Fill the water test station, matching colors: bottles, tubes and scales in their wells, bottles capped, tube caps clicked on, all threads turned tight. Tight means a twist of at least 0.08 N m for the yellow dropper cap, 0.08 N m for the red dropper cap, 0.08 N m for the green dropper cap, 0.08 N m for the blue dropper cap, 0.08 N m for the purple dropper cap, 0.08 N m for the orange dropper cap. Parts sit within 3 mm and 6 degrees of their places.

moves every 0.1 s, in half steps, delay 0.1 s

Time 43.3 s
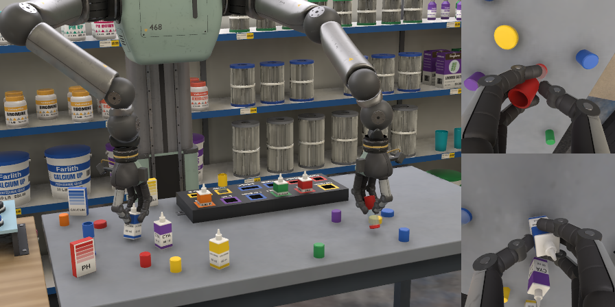C515 R432637635500600500549500587024t500487640i523508641m500529648r477509642e376520640 L582634634500600500547500412018t500508640i523496641m500472648r477496641e560528694

R501454498t500506498m500478494r500505502 L500402506t500496499i500497502m500522493r500496502
R501436498t500503500i500505502m500480495r500505502 L495396528t500498500i500495502m500520494r500495502
R506414500t500500501i500506501m500482495r500508502 L485420562t500499500i500494502m500517495r500494502
R516400508500498500500t500498501i500507501m500484496r500508502 L475454597t500501500i500494502m500514496r500494502
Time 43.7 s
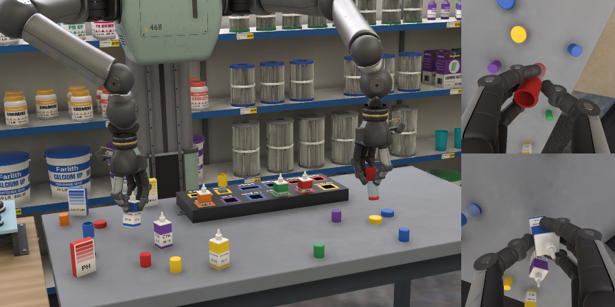C515 R432627635500600500549500587026t500486642i523512645m500530648r477512644e373514640 L582614638500600499547499412020t500512643i523494643m500475648r477494643e572512701

R546416526500490500500t500498501i500506501m500486497r500507502e516444497 L470484619t500501500i500495502r500495502
R578444544501480503500t500499500m500488497e558456486 L469500622i500496502m500511497r500496502e567480620
R596474552501472503500m500490498r500502501e582480482 L469506621t500496499i500499501m500513496r500499501
R604494555500468500500t500503499i500501500m500488497r500499500e598490485 L467508620t500491497i500502500m500513496r500502499
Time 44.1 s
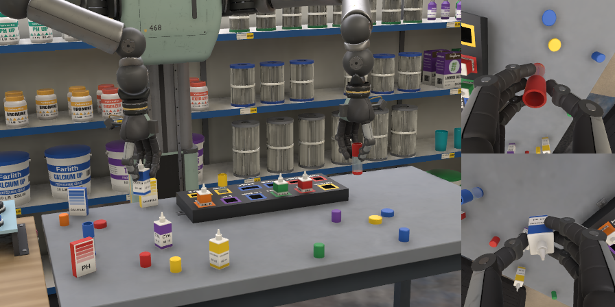C515 R444608643500600500539500592028t500479645i523518646m500525648r477519646e384504638 L575607666501600499547499412021t500518644i523487645m500480647r477487645e591505731

R603504558502466501500t500505498i500499499m500487496 L467508622t500489497i500503499m500513496
R604504561500464500500t500507498i500498499m500487496r500498499 L464504625
R603504563500466500500 L463504627t500491497
R603502563501466498500t500508497 L464506623t500493497i500499500m500512496
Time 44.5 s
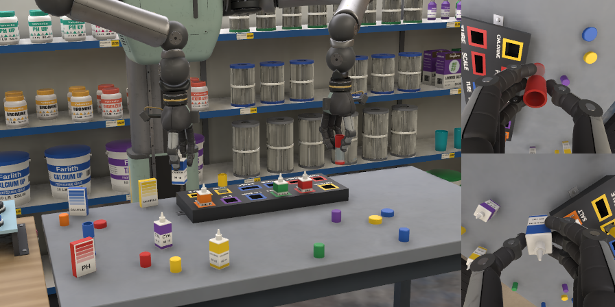C515 R465608654499600500517500599027t500478645i523517645m500523647r477518646e402504637 L568607690500600499547499412020t500517645i523489645m500480647r477489644e595506748

R603502558501466498500t500509497i500498500m500487496e610494523 L467520615t500495499m500511497r500499501
R603504558500464500500t500510497r500499500 L468540605t500497499i500498501m500510497r500498501
R603504558500464500500t500510497m500486496r500498500 L479562569i500498501
R603508558503466499500 L490572535t500497499i500498501m500509498r500498501
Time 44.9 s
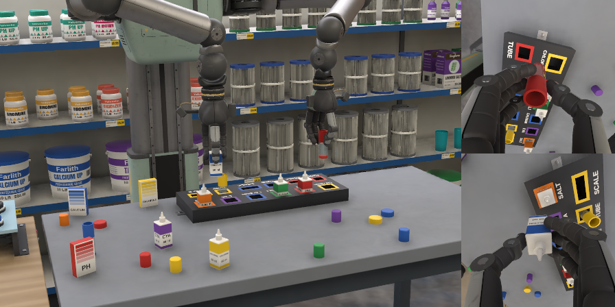C515 R487607668500600499490501600027t500479645i523516645m500523647r477517646e427505642 L561611716500600499547499412021t500518645i523488645m500480647r477489645e596511770

R596526552501472498500m500487496 L497562509t500497499m500508498r500498501
R582548545500478500500t500509497i500501500m500489497r500499500 L499542497
R552562528t500508497r500501500 L499520497t500497499i500499500m500507498
R525568515t500507498m500490497 Lr500499500
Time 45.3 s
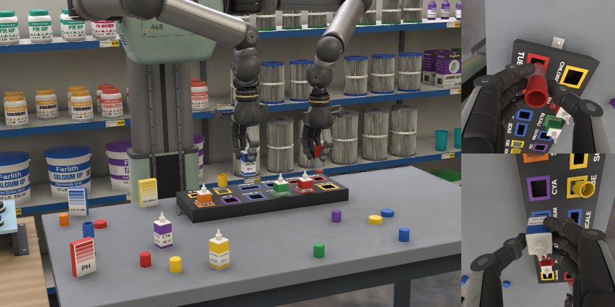C515 R508612681499600500469500595027t500479645i523516645m500523647r477516646e448509653 L560624721499600500547500411021t500519645i523487646m500480647r477487646e596514769

R506554502t500506498 Li500499500
R499536497501500498500m500488496 Lm500508497
R498518495t500507498m500486496 Lt500496499
Rt500508498r500499500 Lt500495498i500501500m500509497r500501500
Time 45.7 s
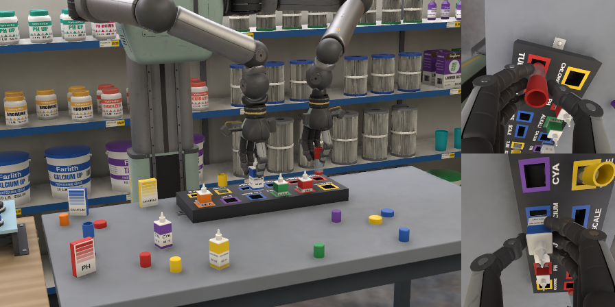C515 R512623683500600500468500595027t500479645i523517645m500523647r477517646e453517656 L560624722499600500547500412021t500519645i523486646m500480647r477486646e596514769

Ri500499500 Lt500493498
R501504498t500509497
Rt500508497m500488496
Ri500501501m500489497r500501500
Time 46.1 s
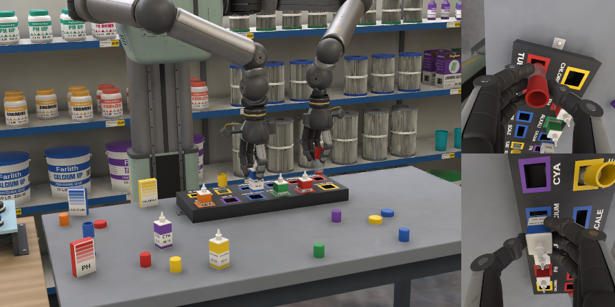C515 R512624683500600500468500595027t500479645i523516645m500523647r477517646e453517656 L560624721499600500547500412021t500519645i523487646m500481647r477487646e596514769

Rt500507498 L498502495t500495498m500508498
Rt500506498m500490497 L495502496
L497502497t500496499i500499500m500507498
Lr500499500
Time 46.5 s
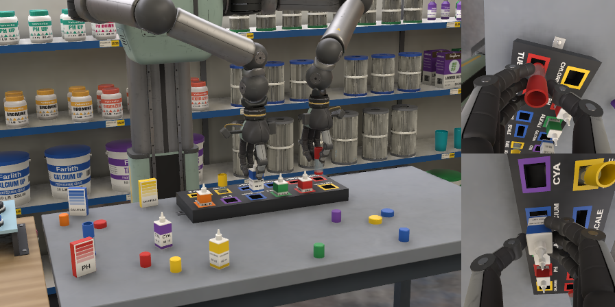C515 R512624683500600500468500595027t500479645i523517646m500524647r477517646e453517656 L559624721499600500547500412021t500519645i523487646m500480647r477487646e596514769

Rm500488497
Lm500508497
R499508497 L499508497503500499500
R497518497 L499518496505500498500
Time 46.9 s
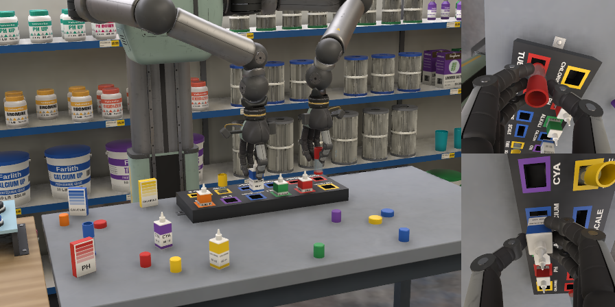C515 R512624683500600500468500595027t500479645i523517646m500524647r477517646e453517656 L559624721499600500547500412021t500519645i523486646m500480647r477486646e596514768

R496522494502502501500e501516503 L499522496t500495498i500501500m500508498r500501500
R498518495e499520502 L499518496t500494498
R499514496e501514503 L499514497
R501514498e503508503 L500512500
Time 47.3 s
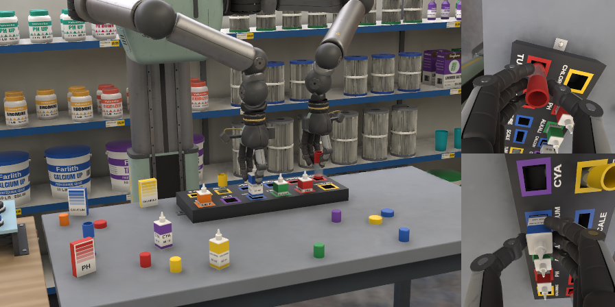C515 R511628683499600501469499595027t500479645i523517646m500523647r477517646e452521656 L559627721500600502547501412021t500519645i523487646m500480647r477486646e596515765

R501516498 L498516499t500495499
R501522498t500505499m500490497 L499522497t500496499i500499500m500508498
R499526497 L499524496r500499500
R499526496e504522508 L499524497t500497499m500507498
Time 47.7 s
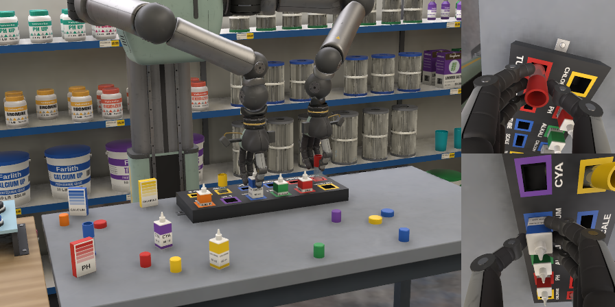C515 R511631683500600501468499595027t500479645i523517646m500523647r477517646e452523657 L559631721500600502547501412021t500519645i523487646m500480647r477487646e596516764

R499522496e500522506 L499522497m500506498e500508519
R499518497r500502501e499518504 L499516497t500498499i500499500r500499500e499510523
Ri500501500e501512504 L499510497t500497499m500507498e500504523
R499506497t500505499m500491498 Lt500496499m500508498e500500525
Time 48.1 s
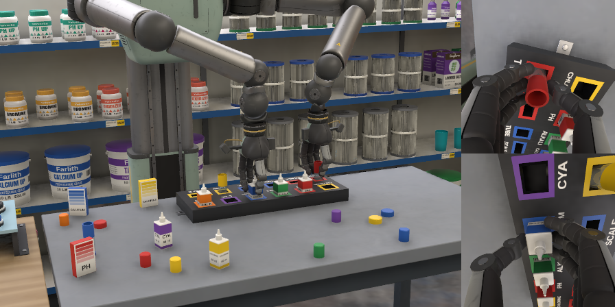C515 R511635683500600501468499595027t500478645i523517646m500523647r477517646e452528658 L559635721500600502547502412022t500519645i523486646m500480647r477486646e596518762

R499504496t500504499 Lt500493498i500501500r500501500
Ri500502500 Lt500492497i500502499m500509497r500502499
Rt500503499m500492498
Rt500502499i500501500m500496499 Lt500496499i500501500m500505499r500501500
